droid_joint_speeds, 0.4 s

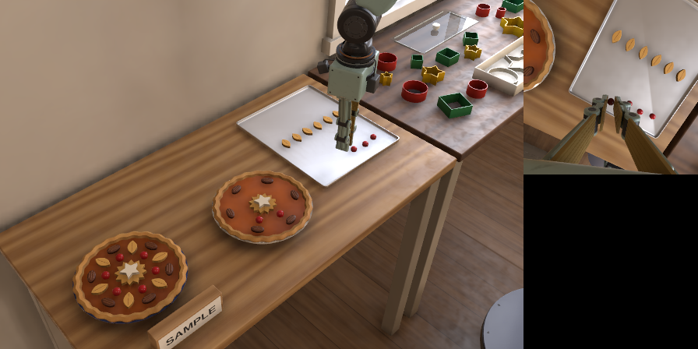R joints 63 42 110 0 27 7, 366 -648 77, 0 -1 -100, -94 -35 0, 15. Torso joints 155. Camera 1292 67 998, -49 -55 -67, -74 67 -1

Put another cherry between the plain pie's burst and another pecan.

[-0.25, 0.01, -0.25, 0.02, 0.24, -0.49, 0.92, 0.000]
